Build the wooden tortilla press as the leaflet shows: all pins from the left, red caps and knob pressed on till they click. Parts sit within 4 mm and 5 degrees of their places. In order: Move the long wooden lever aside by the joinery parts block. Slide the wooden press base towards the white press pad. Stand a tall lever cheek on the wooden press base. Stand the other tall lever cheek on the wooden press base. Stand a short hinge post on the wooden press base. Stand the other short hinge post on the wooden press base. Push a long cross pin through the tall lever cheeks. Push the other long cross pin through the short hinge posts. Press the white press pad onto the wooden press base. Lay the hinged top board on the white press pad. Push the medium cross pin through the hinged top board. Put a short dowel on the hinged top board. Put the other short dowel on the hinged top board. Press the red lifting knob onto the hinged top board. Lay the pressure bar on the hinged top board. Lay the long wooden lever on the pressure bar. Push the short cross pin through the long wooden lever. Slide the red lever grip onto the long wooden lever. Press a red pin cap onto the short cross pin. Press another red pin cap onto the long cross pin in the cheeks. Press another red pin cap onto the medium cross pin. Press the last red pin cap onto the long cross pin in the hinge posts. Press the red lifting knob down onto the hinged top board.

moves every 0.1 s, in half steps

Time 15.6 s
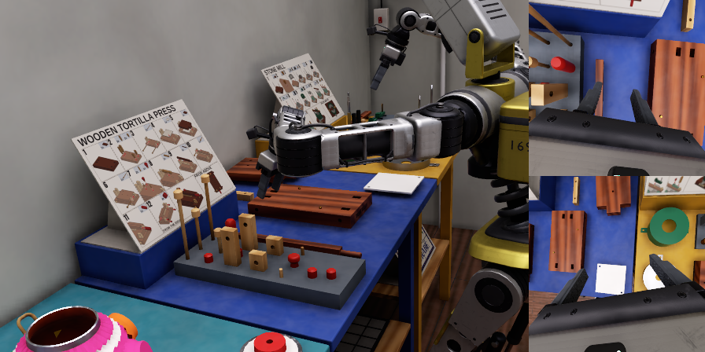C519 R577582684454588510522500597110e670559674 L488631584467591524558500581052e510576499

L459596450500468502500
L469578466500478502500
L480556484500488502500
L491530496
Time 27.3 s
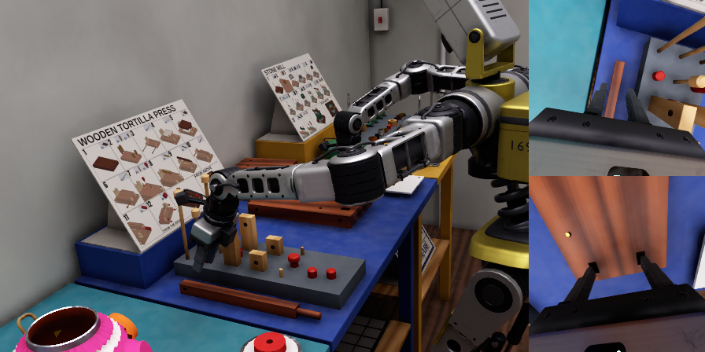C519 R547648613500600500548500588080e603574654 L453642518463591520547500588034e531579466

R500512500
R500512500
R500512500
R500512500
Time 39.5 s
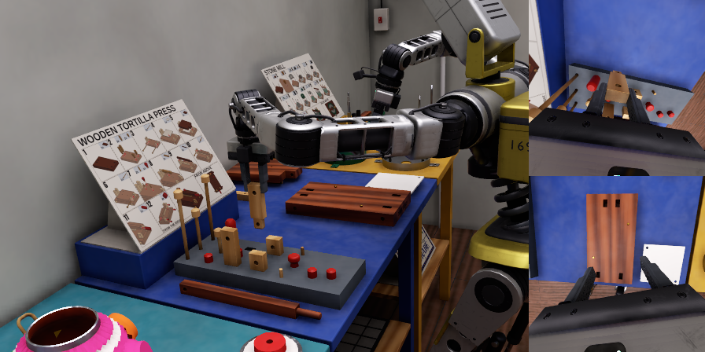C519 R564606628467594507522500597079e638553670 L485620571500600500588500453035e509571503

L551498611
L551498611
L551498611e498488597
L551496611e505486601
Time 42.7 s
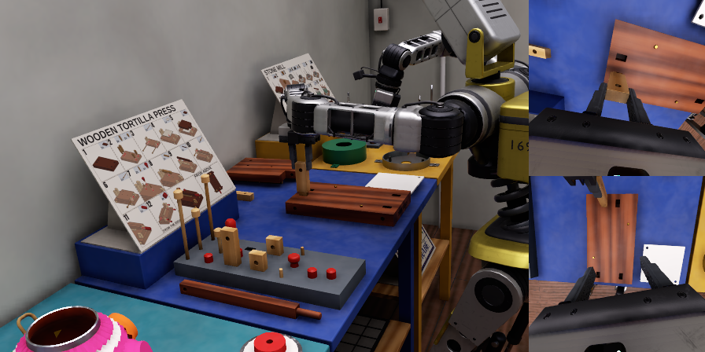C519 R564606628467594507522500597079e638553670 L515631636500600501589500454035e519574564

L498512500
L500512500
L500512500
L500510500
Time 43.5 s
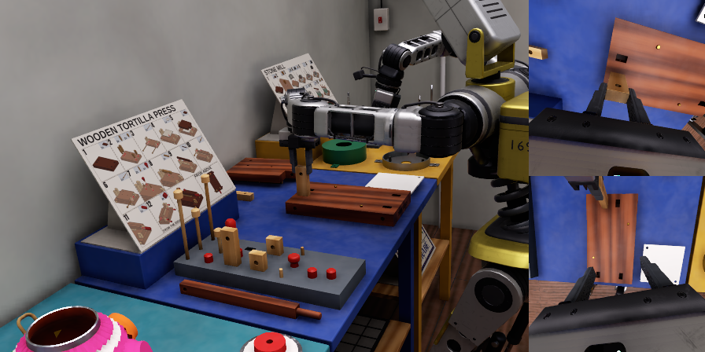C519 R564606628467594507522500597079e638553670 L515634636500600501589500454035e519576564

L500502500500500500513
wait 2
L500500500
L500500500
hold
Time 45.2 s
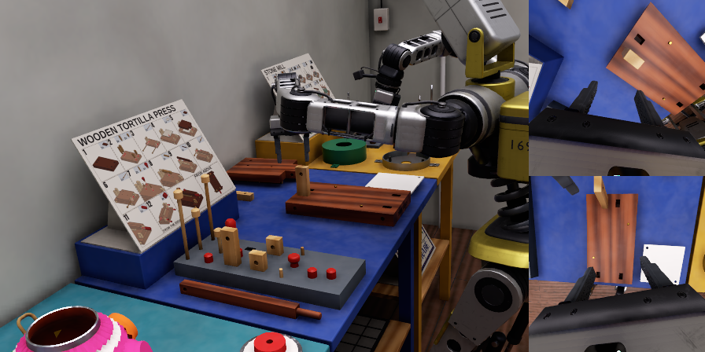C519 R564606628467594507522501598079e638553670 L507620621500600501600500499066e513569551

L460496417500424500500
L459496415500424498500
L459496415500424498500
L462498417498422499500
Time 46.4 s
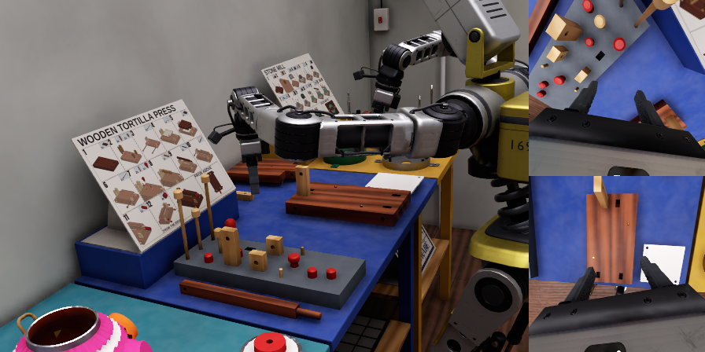C519 R564606628467594507522501597079e638553670 L481618567500600500485500599066e509569502

L459496415500424500500
L459498415500424500500
L460498417500424500500
L460500417498424500500
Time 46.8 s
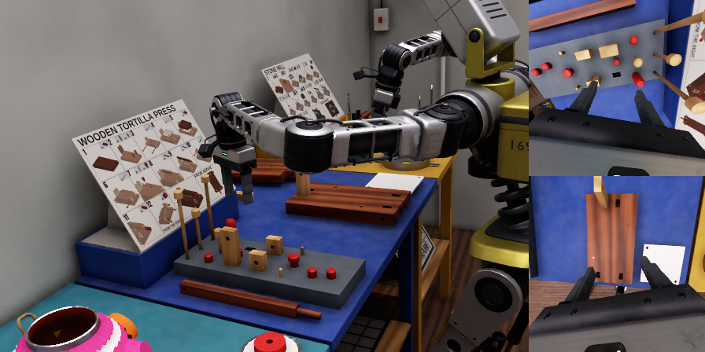C519 R564606628467594507522501597079e638553670 L473618548500600501434499575066e513572490

L463508420498428499500
L472522441500446500500
L484530465500468500500
L492522485500486500500
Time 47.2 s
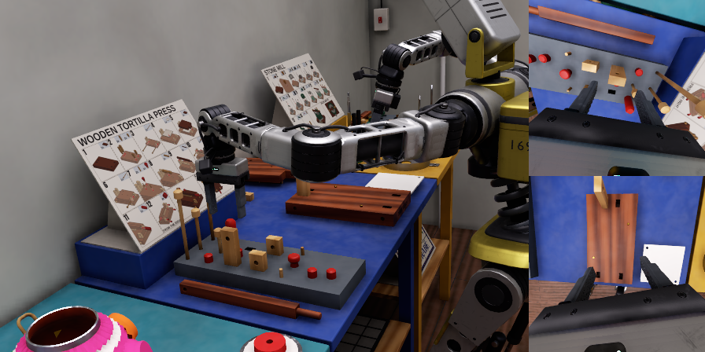C519 R564606628467594507522500597079e638553670 L468622537501600500412500548066e516574485

hold
hold
hold
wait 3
L501518498498500500500
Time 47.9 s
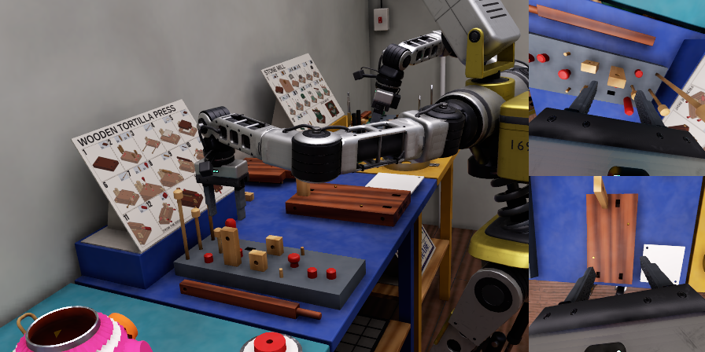C519 R564606628467594507522500597079e638553670 L467623537500600501412500547066e516574484

L501536498e503498497
L501546498498502500500
L500544500
L500540498
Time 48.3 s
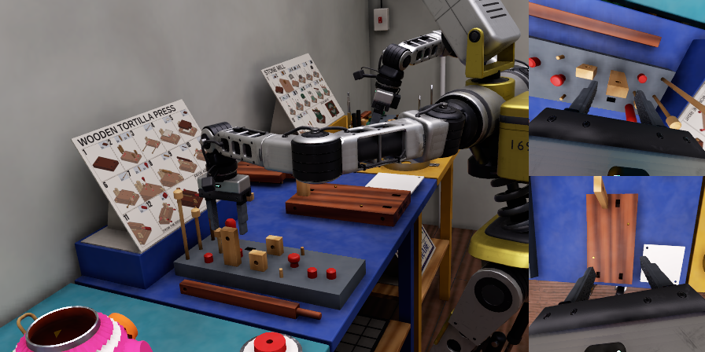C519 R564606628467594507522500597079e638553670 L468632537500600499412500548066e516575484

L500528498
L500514500
hold
hold
hold
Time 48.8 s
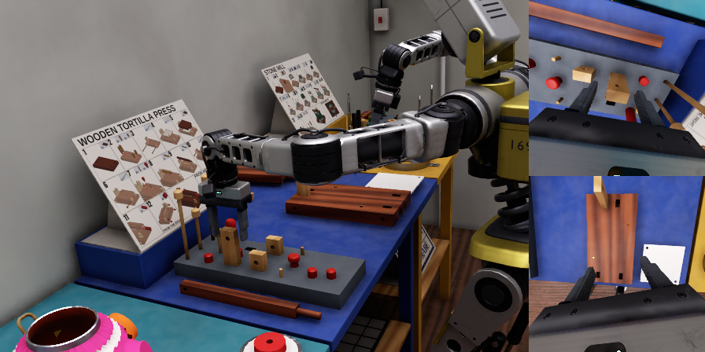C519 R564606628467594507522500597079e638553670 L468635537500600499412500548066e516575484

L500500500500500500460
L500500500500500500460
L500500500500500500460
L500500500500500500490
L500500500500500500490
L500500500500500500490
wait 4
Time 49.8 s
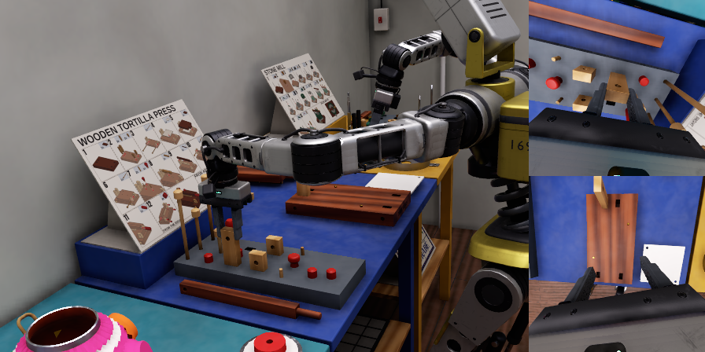C519 R564606628467594507522500597079e638553670 L468635537500600499412500548035e516575484

L500482500
L500464500
L500456500
L502456501500502500500
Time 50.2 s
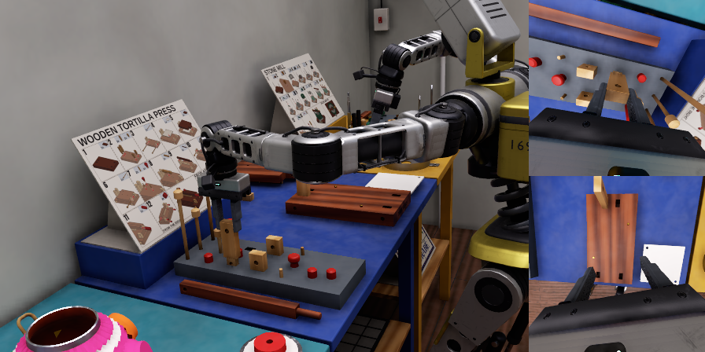C519 R564606628467594507522500597079e638553670 L468629537500600499412500548035e516575484

L518448514500514500500
L540438530500528500500
L564438546500546500500
L580446559500562500500
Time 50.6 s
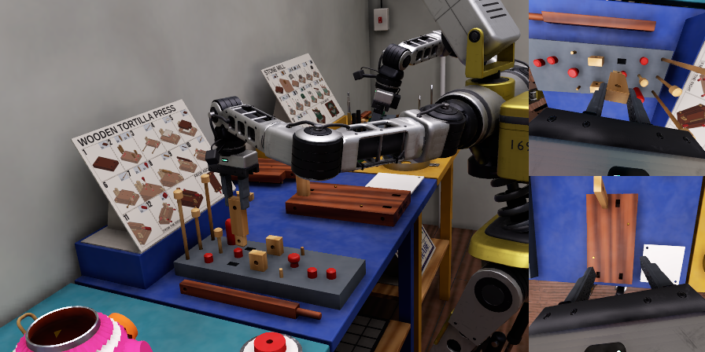C519 R564606628467594507522500597079e638553670 L476617543499600500424500565035e516572484

L589454565500568498500
L592456569500570498500e488476527
L591458573500572498500
L588462578500572498500
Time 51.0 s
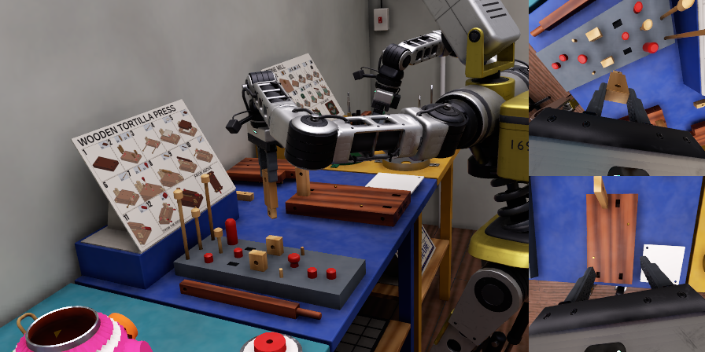C519 R564606628467594507522500597079e638552670 L495607557499600499466500594035e514568490

L582470587501572498500
L575476593501572498500
L569484601500572498500e481470593
L562492607500570500500e487470602
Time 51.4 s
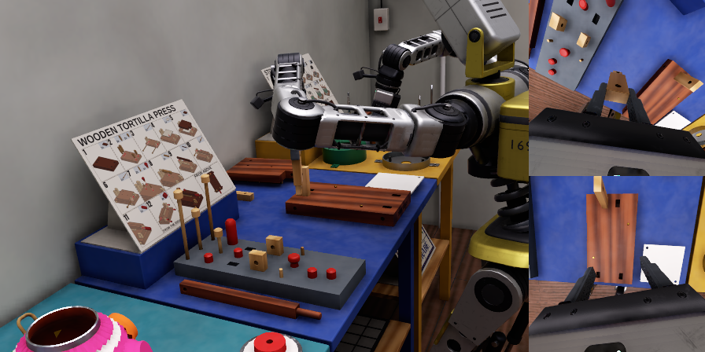C519 R564606628467594507522500597079e638553670 L511602577500600500519500598035e509562507

L556496608502570500500
L552500609502570500500
L553500611502568500500
L553500611502568500500
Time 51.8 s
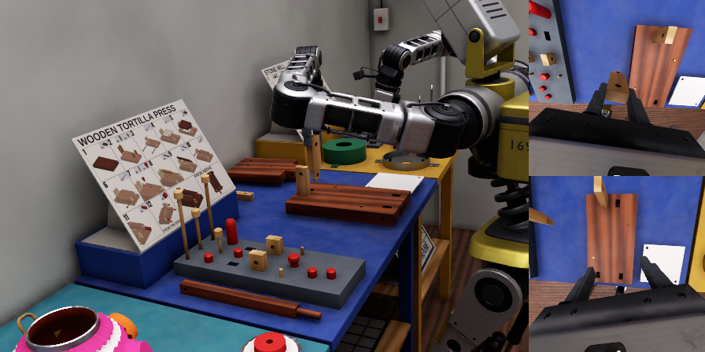C519 R564606628467594507522500597079e638553670 L523601601500600500566500575035e509559531

L553500611502570500500e528492611
L548502610502570501500
L540508610502574501500
L525518607502578501500
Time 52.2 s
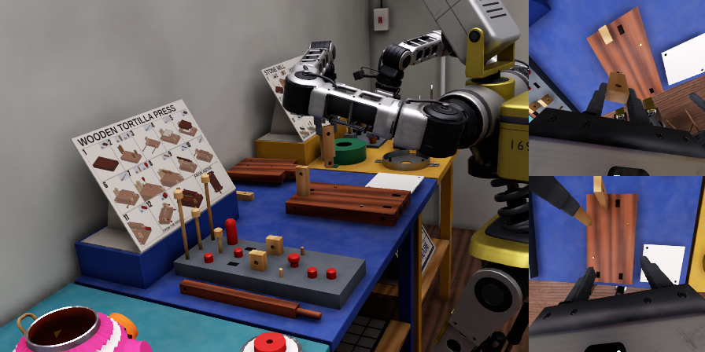C519 R564606628467594507522500597079e638552670 L534602624500600500595500531035e517559555

L494536596502580501500
L462552581502578501500
L436570560502572501500
L426578542502564501500
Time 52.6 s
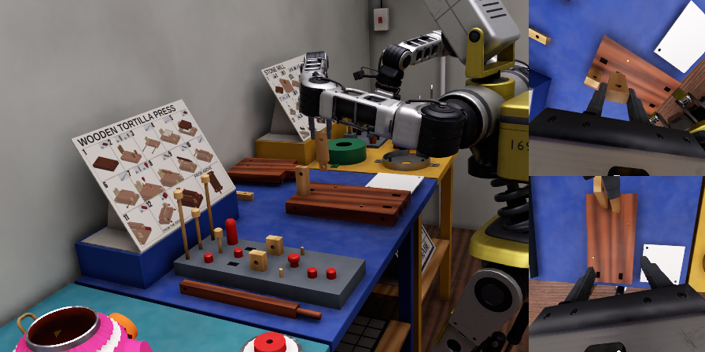C519 R564606628467594507522500597079e638552670 L529612642501600501597499474035e525567570

L440570524500544502500e516532523
L464554513500522502500e510524514
L482530504500508502500e503512503
hold
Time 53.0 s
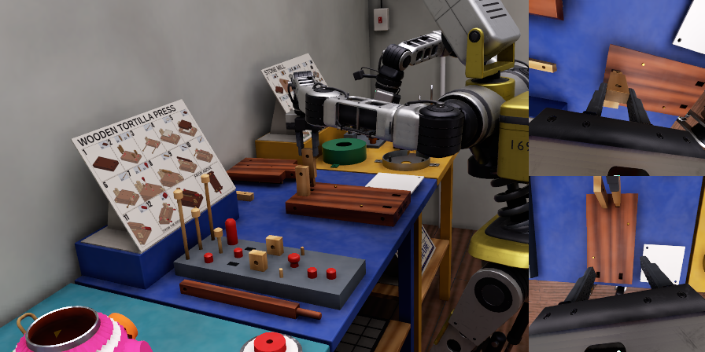C519 R564606628467594507522500597079e638553670 L520624646501600500588499453035e528572574

hold
hold
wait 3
L498502500
L496504501
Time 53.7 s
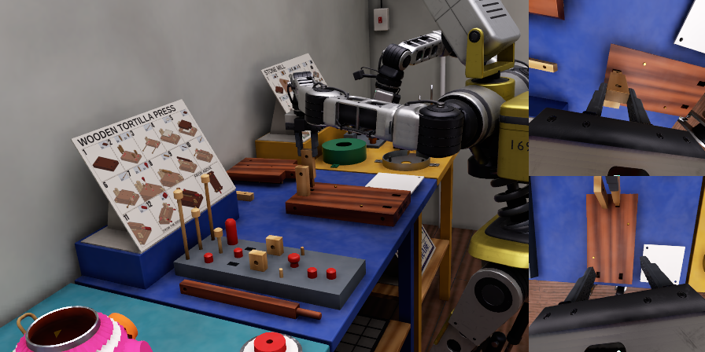C519 R564606628467594507522500597079e638553670 L520624646500600501589500454035e528572574

L498508500500500502500
L500510498
L500512498
L500512500
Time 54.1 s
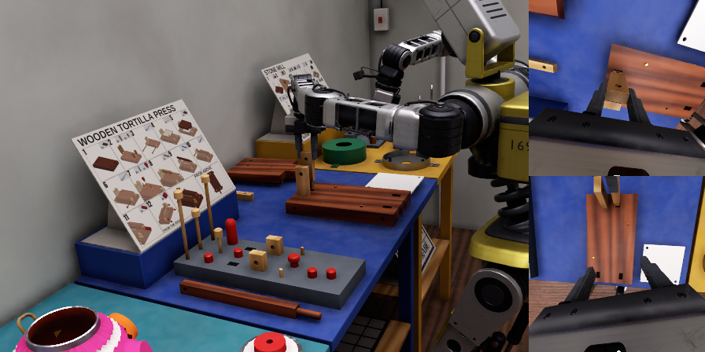C519 R564606628467594507522500597079e638553670 L520626646500600501589501454035e527573573

L500512500
L500510500
L500510500
L500512500
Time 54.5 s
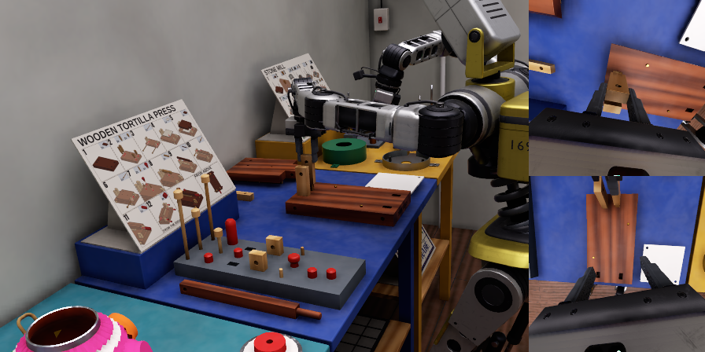C519 R564606628467594507522500597079e638553670 L520629646500600501589501454035e527574573

L500512500
L500512500
L500510500
L500512500
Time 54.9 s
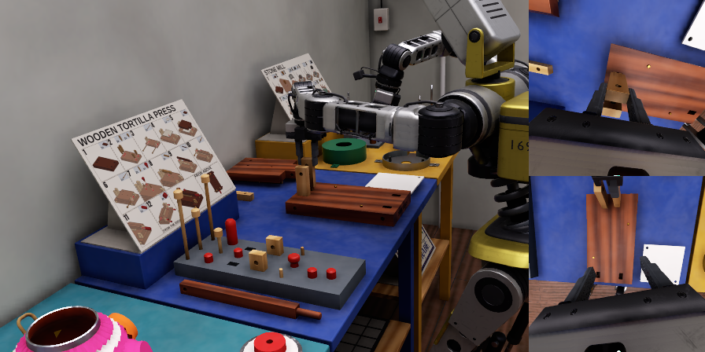C519 R564606628467594507522500597079e638553670 L520631646500600501589501454035e527576573

L500512500
L500510500
L500510500
hold
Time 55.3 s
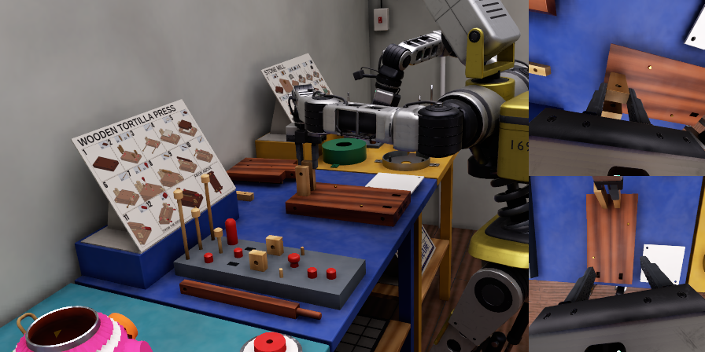C519 R564606628467594507522500597079e638553670 L520634646500600501589501454035e527577573

hold
hold
L500500500500500500513
hold
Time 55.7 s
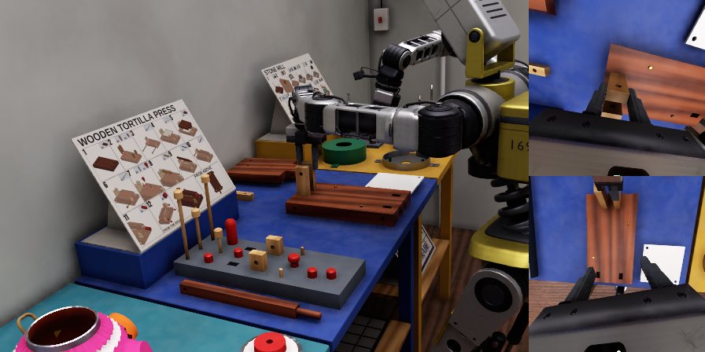C519 R564606628467594507522500597079e638553670 L520634646500600501589501454048e527577573

hold
hold
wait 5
R521500520498500490500 L500472500500498498518
R545502541497500478500e533502509 L497444495
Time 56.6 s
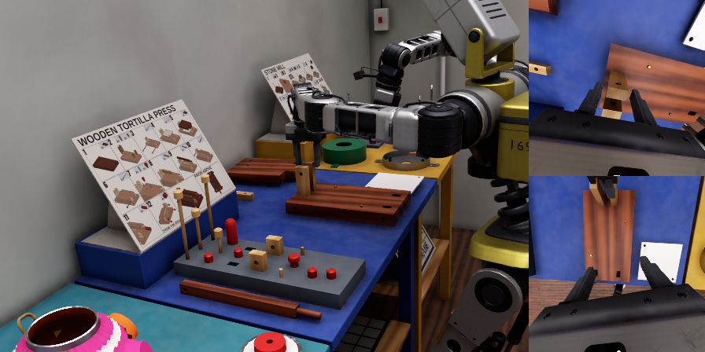C519 R566606629469595507522500597079e639553671 L520632646500600501589500454050e527576574

R566502561492500467500e546504512 L491440471
R576502570491500461500e548508511 L484456442
R568502562492500465500 L475478411
R549500544496500474500 L470498392e434494396
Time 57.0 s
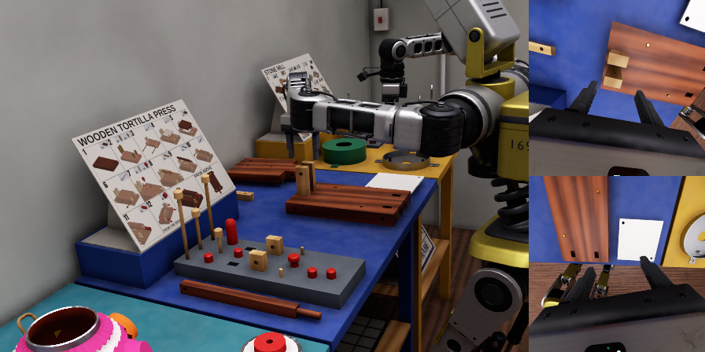C519 R582606644496600500522501597079e649555673 L516622631500600501589500454066e518571562

R525500521499500486500 L466508381e442498384
R508500506 L467510378498502500500e454504383
L468510380e466504383
L468510382
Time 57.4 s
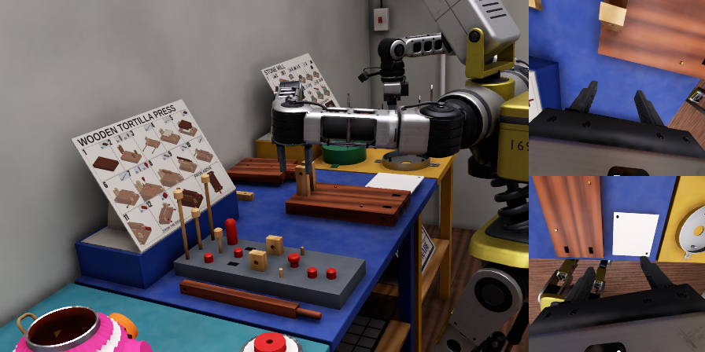C519 R584606646500600500522500597079e650555673 L509624606499600501589501454066e508571537

L468510380
L468512380
L468512380
L468510380
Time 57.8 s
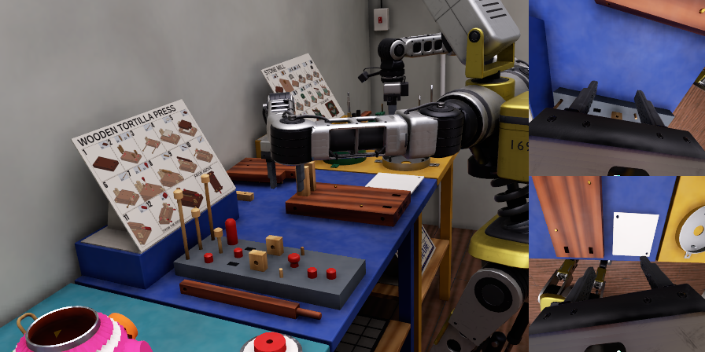C519 R584606646500600500522500597079e650555673 L502626580500600501589501454066e507574511

L466510383
L466512383
L468516382498502499500
L470520390
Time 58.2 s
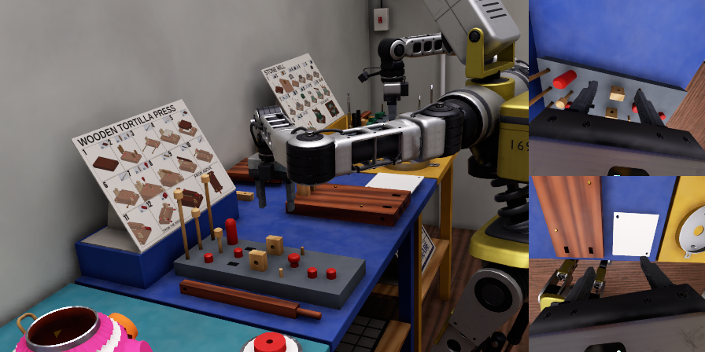C519 R584606646500600500522500597079e650555673 L495629555500600500588500453066e514577488

L479528421
L488534456
L493524481
hold
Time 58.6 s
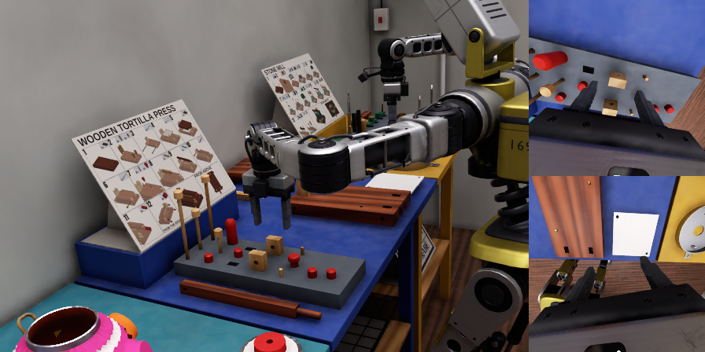C519 R584606646500600500522500597079e650555673 L492634546500600500588500453066e519578480

L500500500
hold
hold
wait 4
L502518500
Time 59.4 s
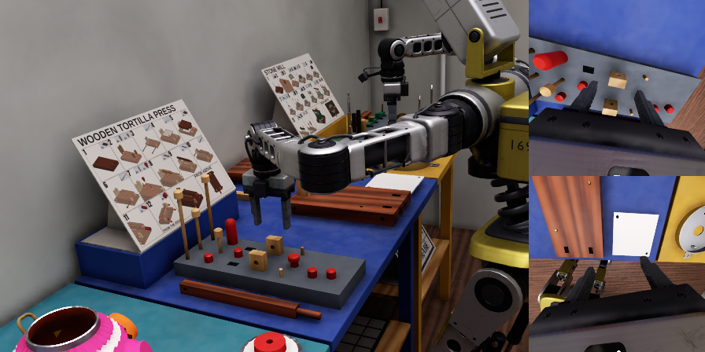C519 R584606646500600500522500597079e650555673 L492635546500600500588500453066e519578480

L502536501
L502546500502500501500
L502548500
L502540500500500500500
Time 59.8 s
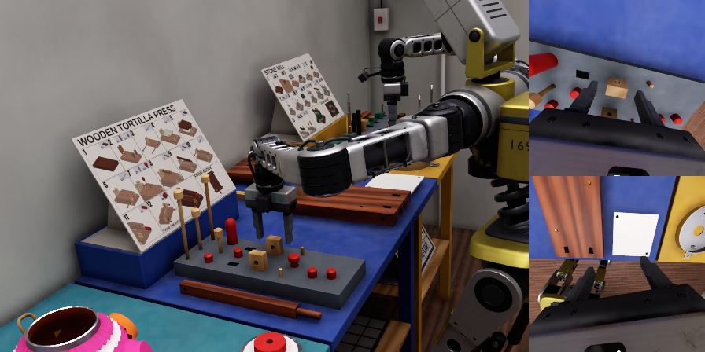C519 R584606646500600500522500597079e650555673 L493644546500600500588500453066e519579479

L500526502
L500512500
L500504498
hold
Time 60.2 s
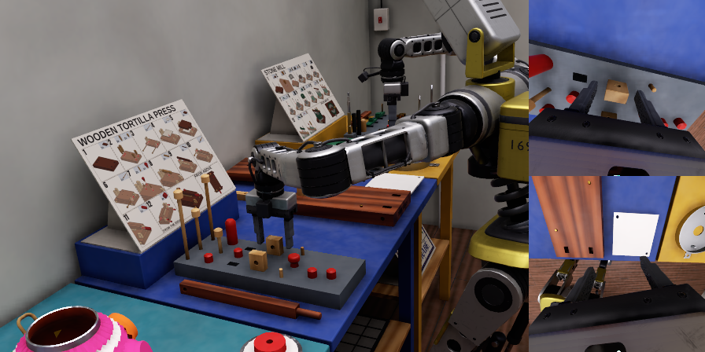C519 R584606646500600500522500597079e650555673 L493647546500600500588500453066e519580480

hold
L500500500500500500460
L500500500500500500460
L500500500500500500460
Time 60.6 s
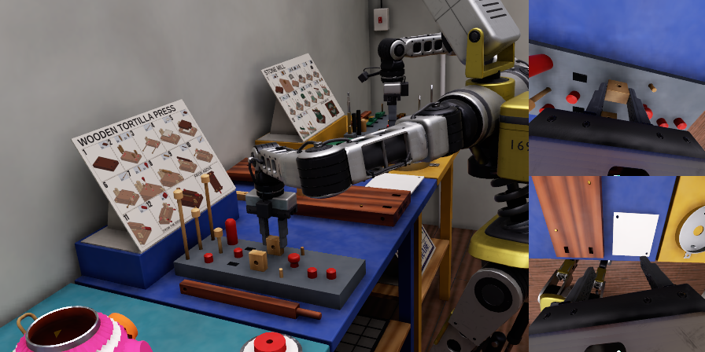C519 R584606646500600500522500597079e650555673 L493647546500600500588500453035e519580480

L500500500500500500490
L500500500500500500490
L500500500500500500490
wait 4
L500482500
L500464500
L500456500
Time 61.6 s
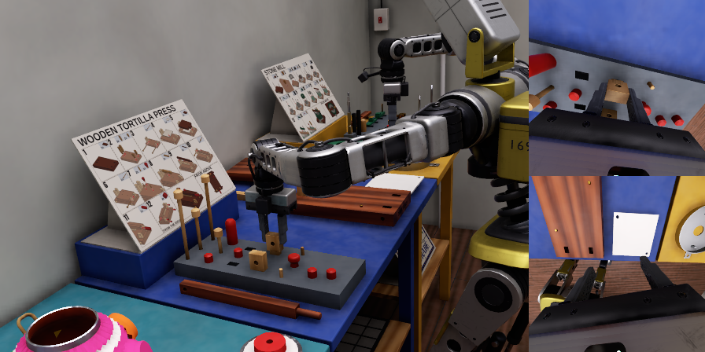C519 R584606646500600500522500597079e650555673 L492643546500600500588500453035e519580479

L503458503
L520456516e495488503
Re500496498 L542456531e491486512
L567470548e485488524
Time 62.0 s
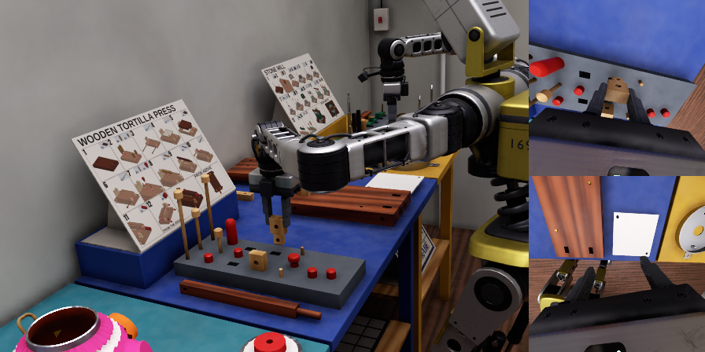C519 R584606646500600500522500597079e650554673 L497634550500600500588500453035e518577480

L584486558
L591496565
L591498565
L593498564
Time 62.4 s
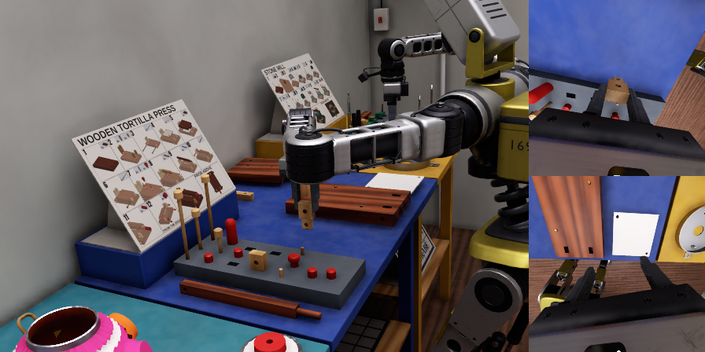C519 R584606646500600500522500597079e650554673 L513632561499600500588501453035e513576491

L593498564
L591498565e474488592
L591498565e479488604
L591498565e484496608
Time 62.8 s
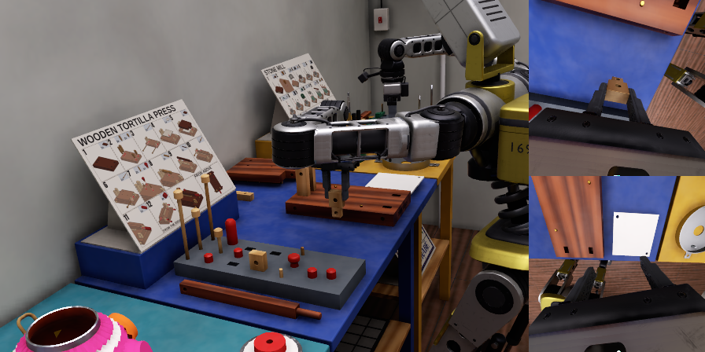C519 R584606646500600500522500597079e650555673 L536631577499600500588501453035e507575511

L592498567501498498500e495498616
L591500565e505496618
L591498565e516496620
L591504565e528496621
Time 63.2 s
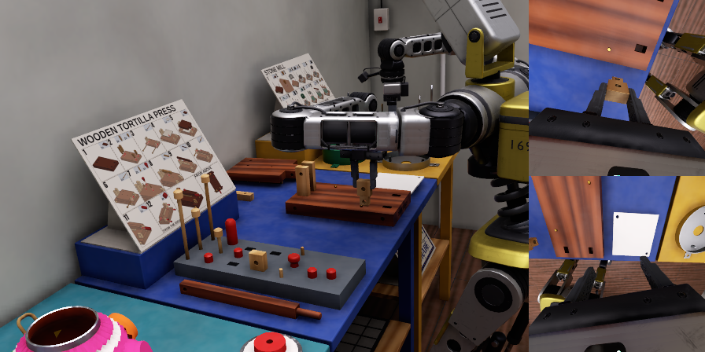C519 R584606646500600500522500597079e650554673 L555631591500600500589500454035e508574537

L586510562
L562522543
L535528525
L514522509
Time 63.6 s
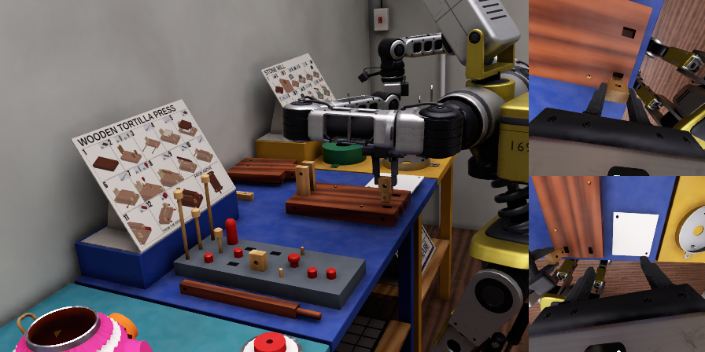C519 R584606646500600500522500597079e650555673 L569634600500600500589500454035e514576554

hold
hold
hold
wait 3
L498502500499498502500
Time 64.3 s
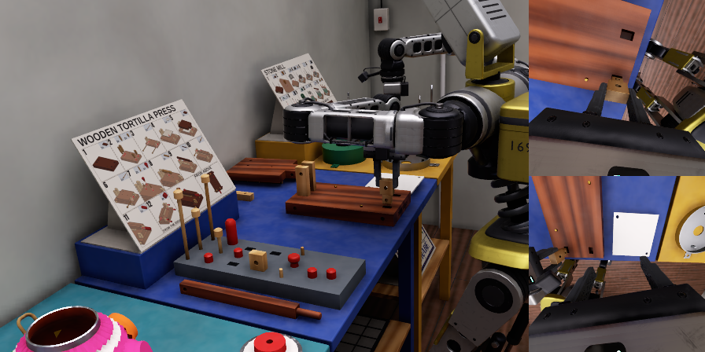C519 R584606646500600500522500597079e650555673 L570636601500600500589500453035e514576555

L498504500
L500506500499500502500
L500510500
L500512500
